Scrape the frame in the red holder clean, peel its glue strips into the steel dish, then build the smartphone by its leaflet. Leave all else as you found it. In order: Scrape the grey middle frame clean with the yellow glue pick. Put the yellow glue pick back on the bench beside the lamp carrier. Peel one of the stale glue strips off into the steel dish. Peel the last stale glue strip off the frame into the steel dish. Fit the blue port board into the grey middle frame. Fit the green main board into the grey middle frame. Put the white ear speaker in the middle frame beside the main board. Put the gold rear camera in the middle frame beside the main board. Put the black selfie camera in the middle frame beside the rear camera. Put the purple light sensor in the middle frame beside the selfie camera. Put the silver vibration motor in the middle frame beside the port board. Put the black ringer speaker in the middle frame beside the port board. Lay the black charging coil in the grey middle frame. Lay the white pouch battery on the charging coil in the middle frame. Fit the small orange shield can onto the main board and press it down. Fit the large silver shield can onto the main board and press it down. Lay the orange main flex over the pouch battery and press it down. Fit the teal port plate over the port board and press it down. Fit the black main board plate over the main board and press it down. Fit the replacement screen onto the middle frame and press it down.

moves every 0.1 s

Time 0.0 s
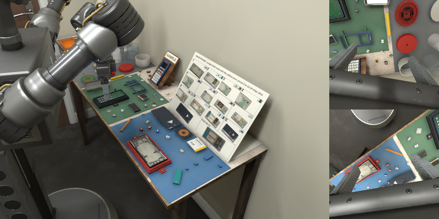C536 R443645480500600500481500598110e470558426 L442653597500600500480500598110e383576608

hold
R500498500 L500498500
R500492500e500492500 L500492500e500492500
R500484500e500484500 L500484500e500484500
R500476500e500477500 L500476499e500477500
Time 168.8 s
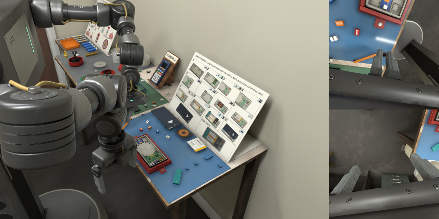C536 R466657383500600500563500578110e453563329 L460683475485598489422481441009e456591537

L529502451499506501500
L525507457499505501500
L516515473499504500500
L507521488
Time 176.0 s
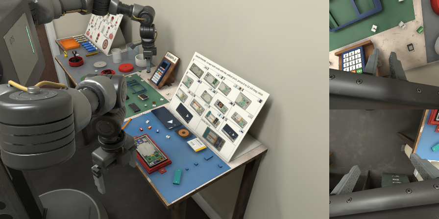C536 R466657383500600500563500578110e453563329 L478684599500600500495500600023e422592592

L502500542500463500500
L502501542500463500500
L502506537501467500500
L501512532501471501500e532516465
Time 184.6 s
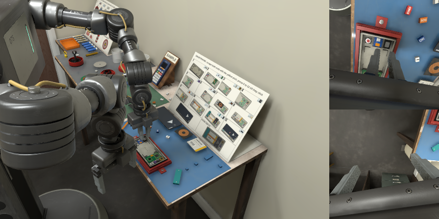C536 R466657383500600500563500578110e453563329 L480688460502600501584498554018e458591510

hold
L500499500
hold
hold
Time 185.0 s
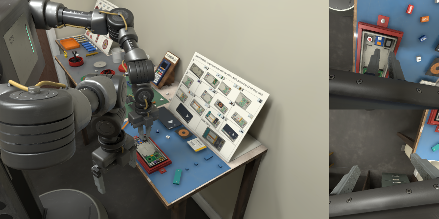C536 R466657383500600500563500578110e453563329 L480688460500600499584500554018e458591510

B500500503
B500500512
B500500526
B500500540
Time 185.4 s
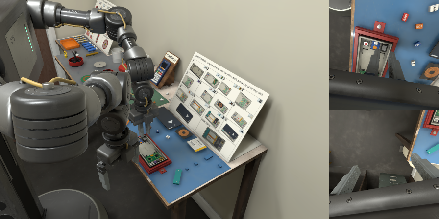C536 R469657388500600501559499581110e457563333 L479687466500600500581500558018e456591514

R501499503 B500500552
L500500503 B500500562
B500500570
R499500501 L499500501500499500500 B500500575
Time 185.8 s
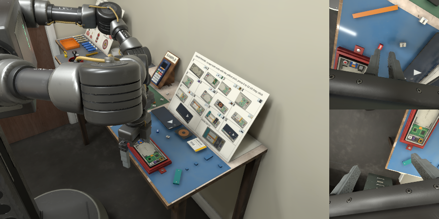C536 R479657411500600500543500590110e476563352 L474688489500600499569500572018e444591530

R499500501 B500500579
L499500500 B500500579
B500500575
B500500570
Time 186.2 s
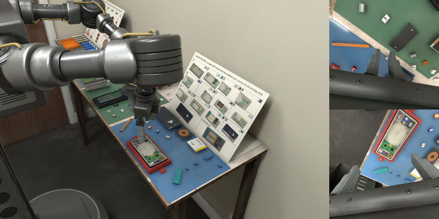C536 R485657440500600500522500598110e495563382 L463688515500600499551500586018e424591548

B500500563
B500500552
R500500498 B500500541
L501499499 B500500528
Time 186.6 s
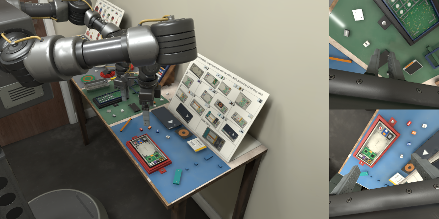C536 R485657458500600500508500600110e504563405 L452688529500600499538500593018e407591558

B500500514
R500500498 L501499498500501500500
L501500498
hold
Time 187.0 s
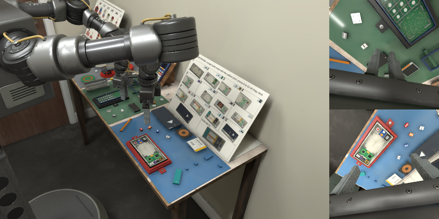C536 R485657459500600500506500600110e506563408 L452687530500600499537500593018e405591559

hold
hold
R503503502500507500500 L491493506
R507507503500516500495 L481487511
